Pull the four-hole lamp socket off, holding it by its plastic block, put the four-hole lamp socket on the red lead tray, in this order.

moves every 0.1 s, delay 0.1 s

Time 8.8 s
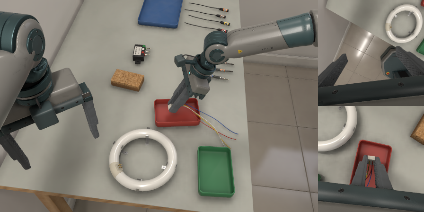C552 R513694400459591494488500599018e620605388 L455629325500600500587500550128e448575241

R502517501
R502512501
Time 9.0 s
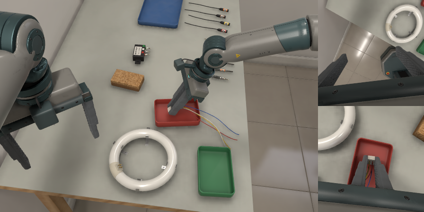C552 R513698401459591494488500599018e620607388 L455629325500600500587500550128e448575241

R501507500
R501503500
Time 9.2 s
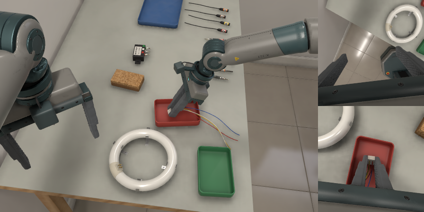C552 R514700401458591495488500599018e620608388 L455629325500600500587500550128e448575241

hold
hold
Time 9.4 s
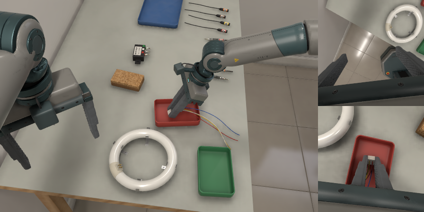C552 R513701401458591495488500599018e620608387 L455629325500600500587500550128e448575241

R501500500500499500515
hold
hold
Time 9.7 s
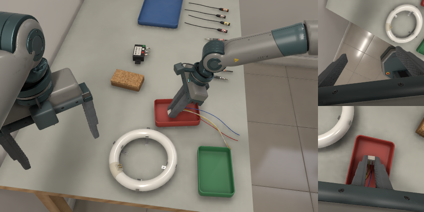C552 R513701401459591494487500599033e619609387 L455629325500600500587500550128e448575241

R501498499
R502494499
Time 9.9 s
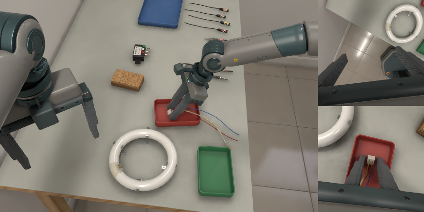C552 R513701401459591494487500599033e619609387 L455629325500600500587500550128e448575241

R502486499
R501476499e500485499
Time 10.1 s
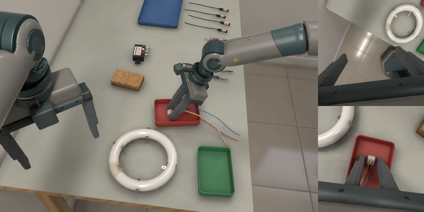C552 R513700401458591494487500599033e620608388 L455629325500600500587500550128e448575241

R501467499
R501459499
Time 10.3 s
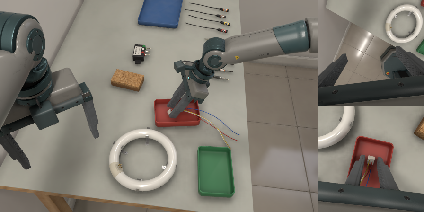C552 R513696401458591494487500599033e620604387 L455629325500600500587500550128e448575241

R502452499
R502450500
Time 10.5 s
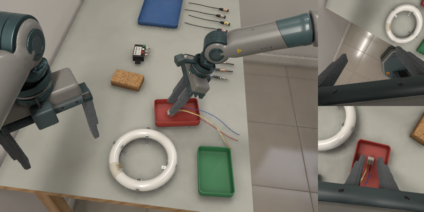C552 R513688401458591494487500599033e621599387 L455629325500600500587500550128e448575241

R502455500
R502468500
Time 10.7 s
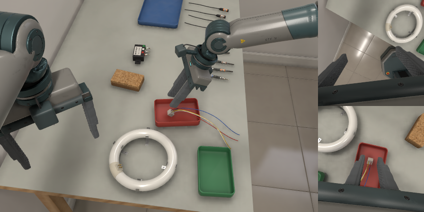C552 R513680401458591494487500599033e623594387 L455629325500600500587500550128e448575241

R501482499
hold
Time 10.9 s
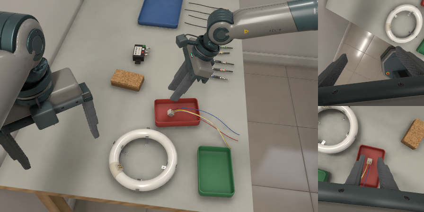C552 R514674401458591494487500599033e623592387 L455629325500600500587500550128e448575241

hold
hold
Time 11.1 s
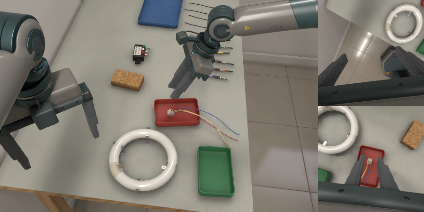C552 R513673401459591494487500599033e623592387 L455629325500600500587500550128e448575241

hold
hold
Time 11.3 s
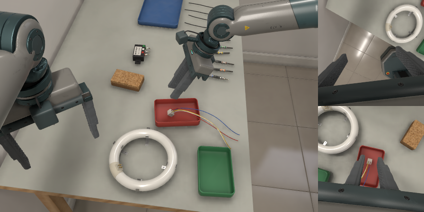C552 R513673401459591494487500599033e623592387 L455629325500600500587500550128e448575241

hold
hold
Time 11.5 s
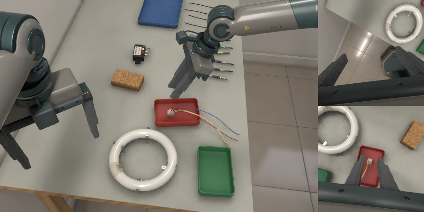C552 R513673401459591494487500599033e623592387 L455629325500600500587500550128e448575241

hold
hold
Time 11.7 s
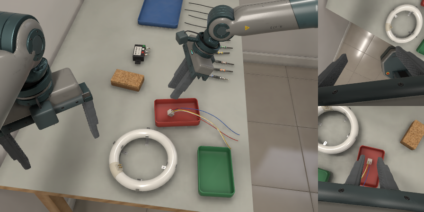C552 R513673401459591494487500599033e623592387 L455629325500600500587500550128e448575241

hold
hold
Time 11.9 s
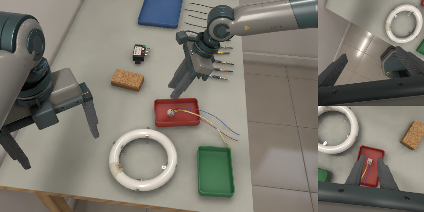C552 R513673401459591494487500599033e623592387 L455629325500600500587500550128e448575241

done
